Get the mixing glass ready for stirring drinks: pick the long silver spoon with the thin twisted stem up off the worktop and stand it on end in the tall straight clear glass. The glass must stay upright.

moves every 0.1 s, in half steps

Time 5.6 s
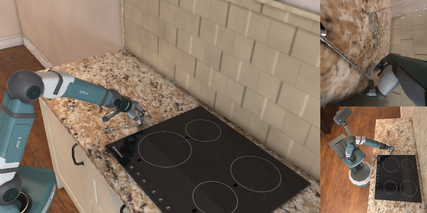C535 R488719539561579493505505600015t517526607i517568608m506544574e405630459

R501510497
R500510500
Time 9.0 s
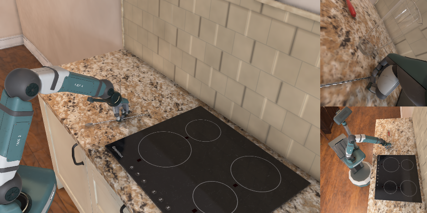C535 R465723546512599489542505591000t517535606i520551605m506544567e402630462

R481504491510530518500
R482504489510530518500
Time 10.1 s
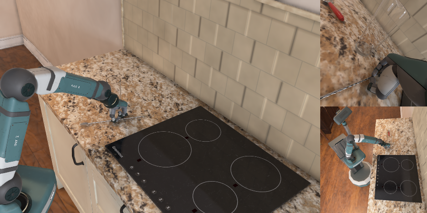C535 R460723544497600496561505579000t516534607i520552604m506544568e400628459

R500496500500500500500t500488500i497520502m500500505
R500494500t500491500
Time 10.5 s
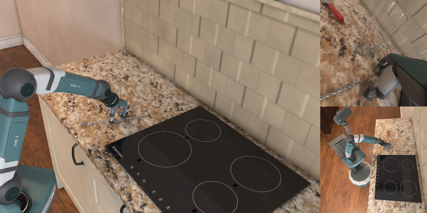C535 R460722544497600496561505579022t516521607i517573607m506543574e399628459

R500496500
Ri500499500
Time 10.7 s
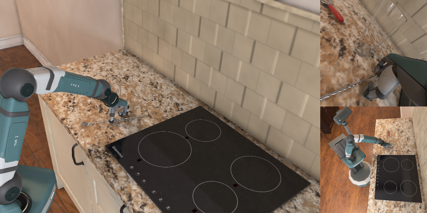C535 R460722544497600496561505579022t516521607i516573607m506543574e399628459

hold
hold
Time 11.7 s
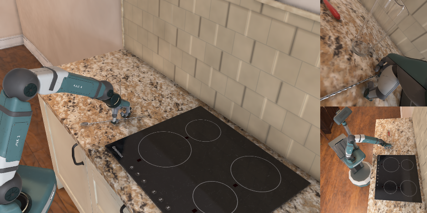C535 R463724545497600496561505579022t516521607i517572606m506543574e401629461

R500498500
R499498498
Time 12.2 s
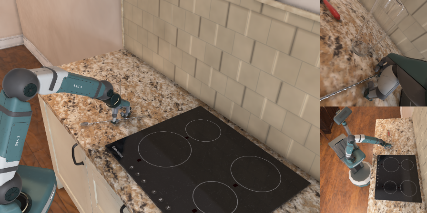C535 R463723545497600496561505579022t516521607i517572608m506543574e401629460

hold
Rt501505500i501495501
R499504498501502502500i501495500
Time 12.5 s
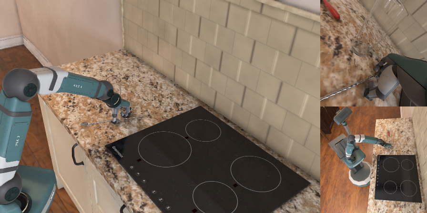C535 R463723545497600496561505579020t516522607i517571608m506543574e401629460

Ri501495500
Rt500502500i500495500
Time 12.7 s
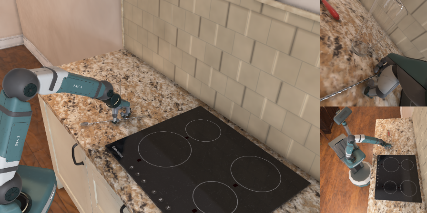C535 R463723545496600496562505578015t517526607i518567607m506543574e401629460

Rt500502500
Ri500495501
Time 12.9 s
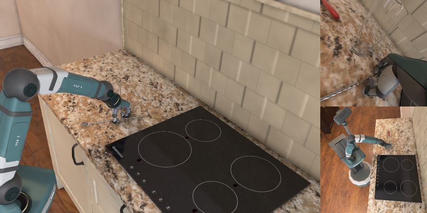C535 R463723545496600496562505578012t517527607i518565607m506543574e401629460

Rt500503500i500495501
R500504500t500503499
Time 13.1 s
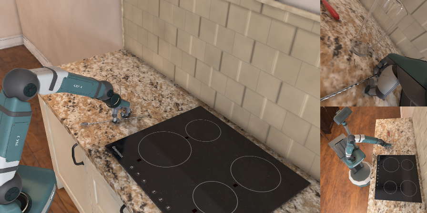C535 R463723545496600496562505578009t517528607i518562608m506543574e401629460

Rt501504500i501495500
Rt501504500i501495500
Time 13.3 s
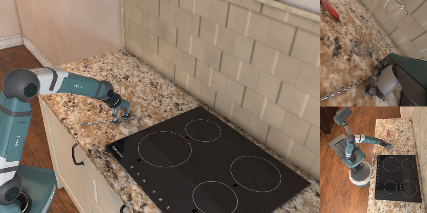C535 R463723545496600496562505578006t517530607i518560608m506543574e401629461

Rt501500500i500499500
Rt501507496i501494496m500500499
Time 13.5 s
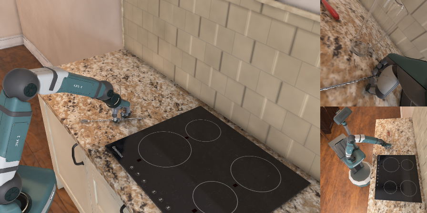C535 R463724545496600496562505578004t518531607i519558607m506543574e401629461

R499504498t502516491i503485491m500500497
Rt502522487i504480487
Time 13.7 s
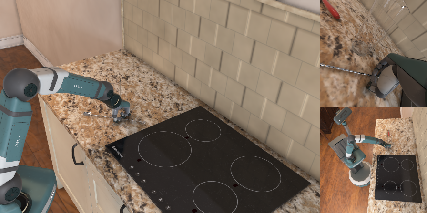C535 R463724545496600496562506578000t518536604i519554605m507543573e401629461

Rt502517491i503485491m500500497
Rt502516492i503485491m500500497
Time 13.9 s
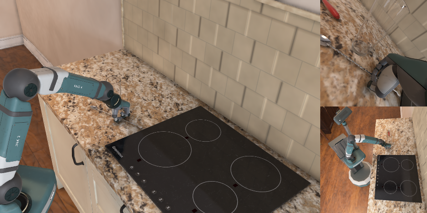C535 R463724545496600496562506578000t519539603i520552605m507544571e401629461

Ri503484490m500500497
Rm500500497
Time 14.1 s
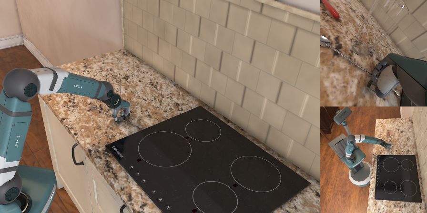C535 R463724545496600496562505578000t518539604i520552606m507544569e401629461

Rt502513492i503486491m500500497
Rt501511494i502488493m500500497
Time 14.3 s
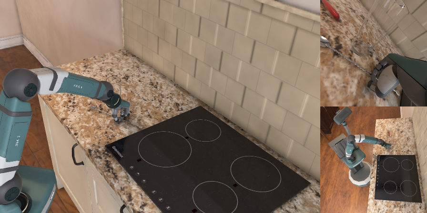C535 R463724545496600496562505578000t518539604i519552606m507544567e401629461

Rt501508495i502491494
R502498499499496498500t500506497i501493496m500501499
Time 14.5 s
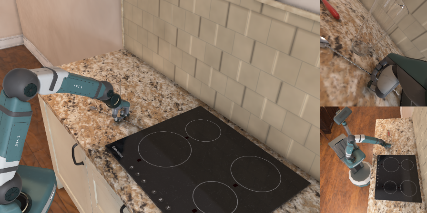C535 R463724545496600496562505578000t518539605i519552606m507544566e401629461

R506494500500494494500t500503498i501495497m500501501
R511486503503492489500t500500499i500498499m500500502
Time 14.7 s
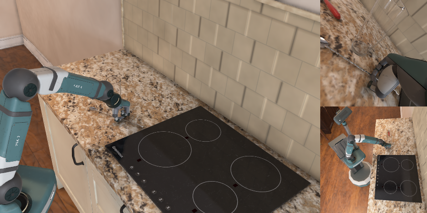C535 R464723545499600496560503580000t518538605i519552607m507544566e401629460

R511478503504488484500t500499500i500499499m500500503
R513470500502484480500m500499503
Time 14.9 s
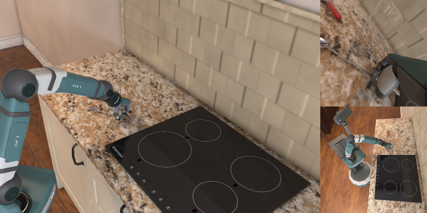C535 R465721546504600497557500582000t518537605i519552607m507544567e400628459

R514462498503482476500t500502500i500497498m500500503
R514454498504480474500
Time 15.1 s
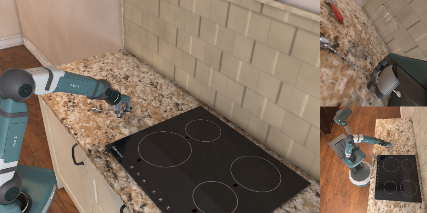C535 R467716546515599500549493587000t518537605i519552607m507544569e399627457

R509450495503478470500
R506448494503478470500
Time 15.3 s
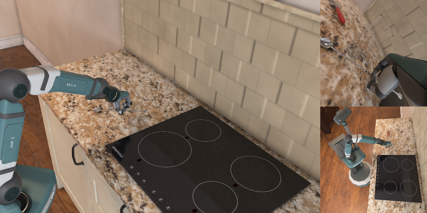C535 R468710545526596503541486590000t518538605i519552607m507544570e397626454

R505444494503480470500
R503440497501480468500
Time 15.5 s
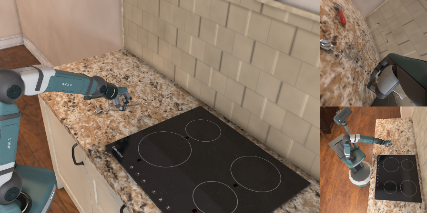C535 R469704545537593506532481593000t518538605i519552607m507544570e394625451

R502434499501480468500t500502500
R501426504501482468500
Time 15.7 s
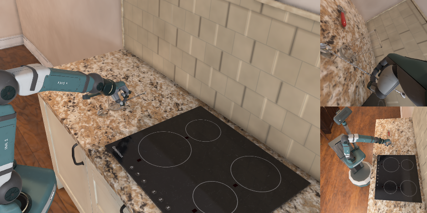C535 R470697545547588509523478595000t518538605i519552607m507544570e391624448

R502418508499482469500
R502412512499482469500
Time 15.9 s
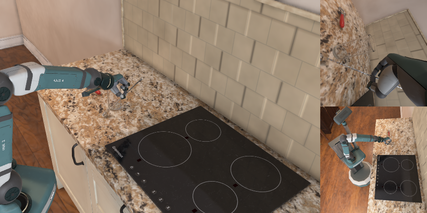C535 R470687546556582512514476596000t518537606i519552607m507544570e389623445

R502406514498482467500
R503402516498484467500t501504499i501496498
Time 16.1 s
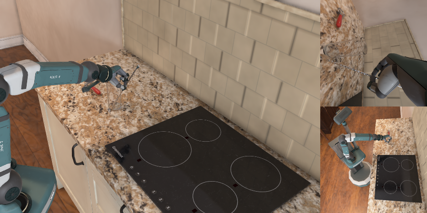C535 R471679547563576515506476597000t518537606i519552607m507544570e387623443

R501398516498484467500t501504498i501495497
R501400516498484467500t501505498i501494497
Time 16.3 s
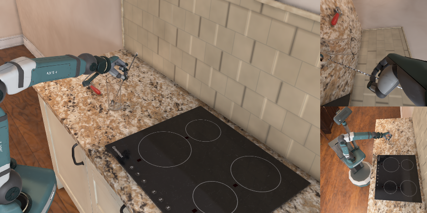C535 R471665550572566520495476597000t518538606i519552607m507544570e386622441

R499402517500486465500
R498406520500486465500t500506497i501493496m500500499
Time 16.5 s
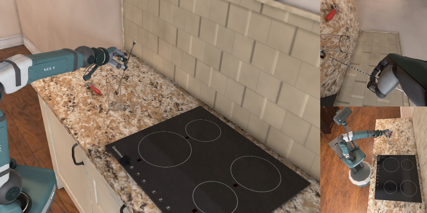C535 R472655552579556523487478597000t518538606i519552607m507544570e385622440

R495412525498486465500t501507497
R496426528498488467500i502492495
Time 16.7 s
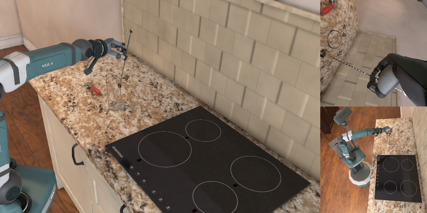C535 R471647554583549526481480596000t518538606i519552607m507544569e384622440

R495440531501488468500t501508496
R495458533502490472500i502491494
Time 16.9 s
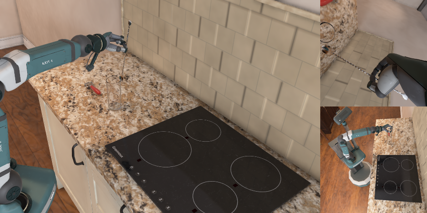C535 R471639558588536531474483595000t518538606i519552608m507544569e385622441

R495470531501492477500
R497482524501494483500t500509495i502490493m500500499
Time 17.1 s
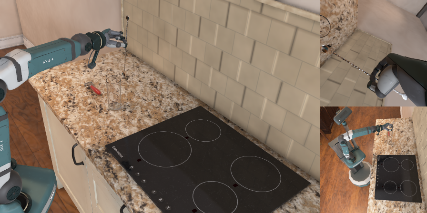C535 R471637561589531532471485594000t518538606i519552608m507544569e386622442

R497488518500496487500
R497494509t500511495i502489492
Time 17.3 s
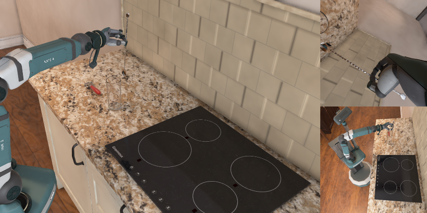C535 R471635563590526534468486594000t518538606i520552608m507544568e386622443

hold
hold
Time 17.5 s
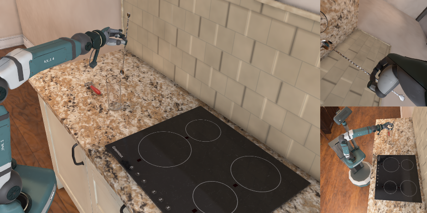C535 R470635563590526534468486594000t518539606i520552608m507544568e386623443

Rt501511494i502488491m500500499
R498500501
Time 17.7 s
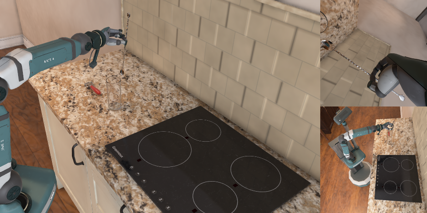C535 R470635563590526534468486594000t518539606i520552608m507544568e386623443

R490502509498498507500
R482508516494498514500m500500499
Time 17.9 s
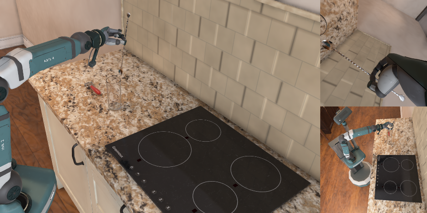C535 R470635564590528535468486594000t518539606i520552608m507544567e386623444

R481520519493498517500m500500498
R484534515494498514500
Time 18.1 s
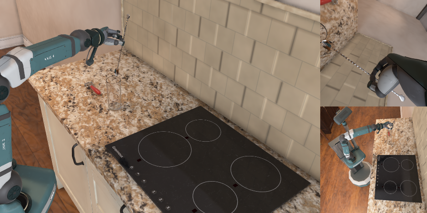C535 R467637566587534534468487594000t518539606i519552608m507544567e387623445

R490544509m500501498
R493550504
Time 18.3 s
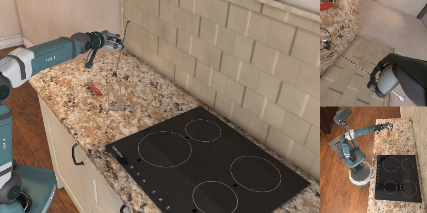C535 R466643567586537534468487594000t518539606i519552608m507544565e387623446

R494560502
R492570500500498500500m500500499
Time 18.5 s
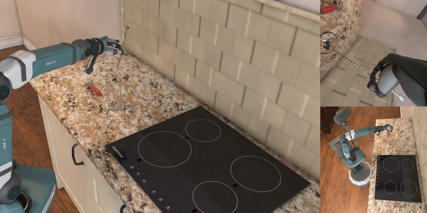C535 R466650567586537535468487594000t518539606i519552608m507545565e387623446

R492576500
R492576500
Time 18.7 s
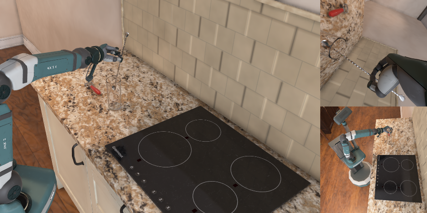C535 R465656567586537535467487594000t518539606i519552608m507545564e387623446

R492578502
R492576502500498500500
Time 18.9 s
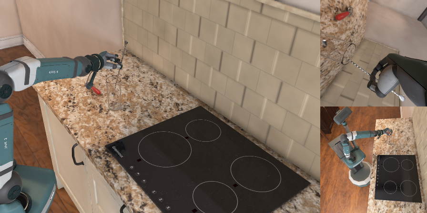C535 R464667568586537536467487593000t518539606i519552608m507545564e388623448

R492566502m500500499
R494550500
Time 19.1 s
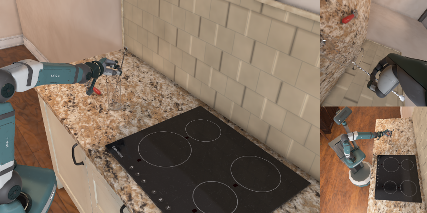C535 R463672568586537536466487593000t518539606i519552608m507545564e389624449

R496534499
R496522501
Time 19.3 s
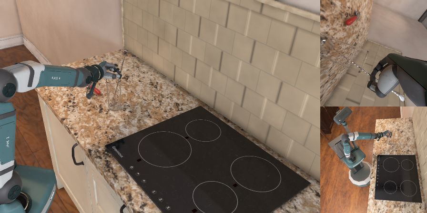C535 R463677568585537536466487593000t518539606i519552608m507545563e389624450

R498510501
Rt501509495
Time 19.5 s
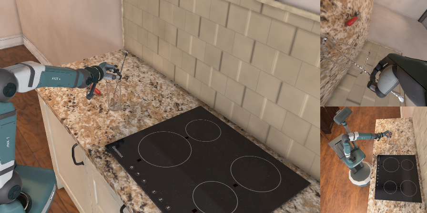C535 R463677568585537537466487593000t518539606i519552608m507545563e390624451

Rt501506497i502491493m500500501
Rt500503499i501493495m500500502
Rt500502499i501496497
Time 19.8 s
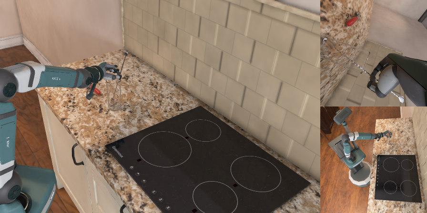C535 R463677568585537536466487593000t518538606i519552608m507545564e390624451

R500500500500500500500t500501500i500499499m500500499
Rt500499500i500501500
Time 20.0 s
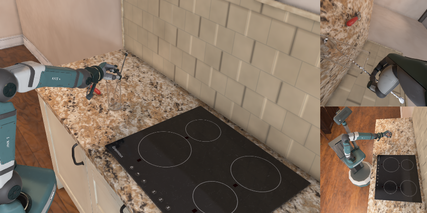C535 R463677568585538536466487593000t518538606i519552608m507545564e390624451

Rt500497500i500503500
Rt500494501i500505500
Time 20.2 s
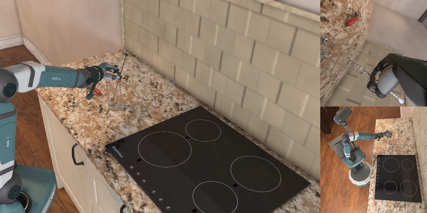C535 R463677568585537536466487593000t518536606i519554608m507545563e390624451

Rt499484500i498518500m500499505
Rt497480503i497523500m500500506
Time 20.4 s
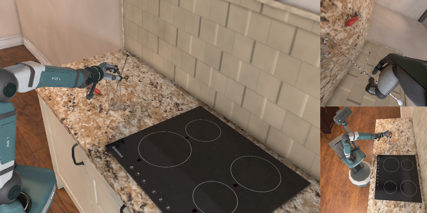C535 R463677568585537536466487593005t518531607i519559608m507544564e390624451

Rt497486500m499500507
Rt499493500m499500506
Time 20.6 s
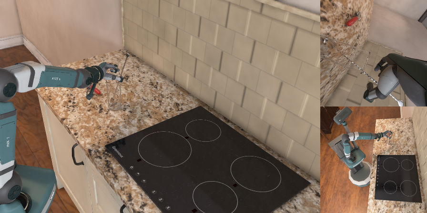C535 R463677568585537536466487593026t516519608i517575608m507544569e390624451

Rm499499505
Rt500499499
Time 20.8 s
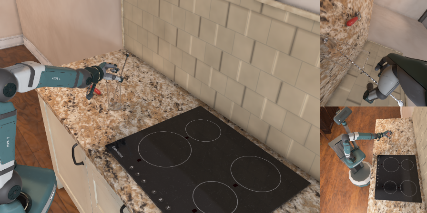C535 R463677568585537536466487593028t516517607i516577608m506543573e390624451

Rm500500502
hold
hold
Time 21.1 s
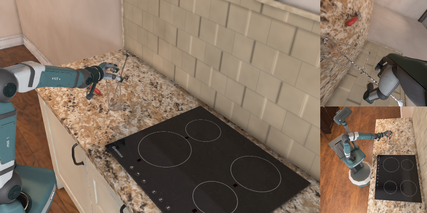C535 R463677568585537536466487593029t516517607i516578608m506544574e390624451

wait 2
R497500499
R490496495
